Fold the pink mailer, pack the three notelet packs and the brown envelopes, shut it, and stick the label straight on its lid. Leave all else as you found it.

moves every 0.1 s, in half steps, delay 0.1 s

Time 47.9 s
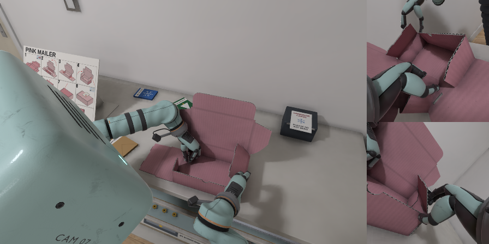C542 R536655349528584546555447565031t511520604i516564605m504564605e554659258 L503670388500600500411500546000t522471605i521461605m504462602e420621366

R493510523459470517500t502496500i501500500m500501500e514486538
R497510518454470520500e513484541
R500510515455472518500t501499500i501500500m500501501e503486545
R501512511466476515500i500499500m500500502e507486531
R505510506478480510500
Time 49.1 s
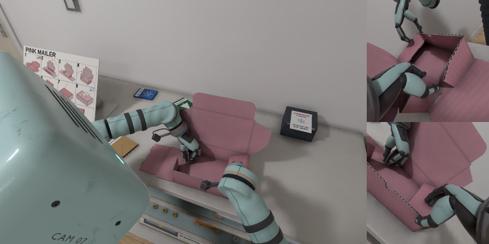C542 R535657353504599511534488593038t512512604i517564605m503561602e557654271 L502670388500600500411500546000t522471604i521461604m504462602e420621366

R505512497500456500500i500502500 L501508496t499464480i494519489m500506497
R515512492504444501500t500494501i500508501m500511503 L503510497i495520488
R522512490506438502500t500490500i500512500m500515502 L501510496i497522487
R525508493510436503500m500516502 Lt499470482i497524486
R524508497511436505500t500499500i500500499m500507502e540466458
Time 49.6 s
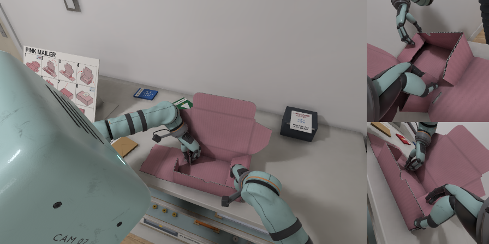C542 R537659352499599516489484598055t513505605i517574606m504572604e569647262 L503671388500600500411500546000t523466603i517459605m505464601e420622366

R522506502514434508500t500501500i500498500m500503501e530470476
R520506510516434511500m500498500e524474497
R522506517517436513500i500497500m500496500e509484517
R517508522515438513500t498508500i500495500m500499500e497496539
R500508527507446506500t498510500m500499500
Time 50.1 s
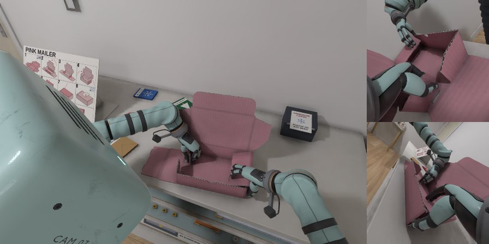C542 R542662354479595523436469571060t515503604i517572605m504577605e577639258 L503671387500600500412500547000t523466603i518459605m505465601e420622366

R487510530495458494500i500496500m500498500
R489514524491474487500t498512500
R497518518491490487500t496514500i500497500m500498500
R503516511491500487500t496509500i500497500m500498500 Lt497470483
R505512510492500485500t497508500i500496500m500497500
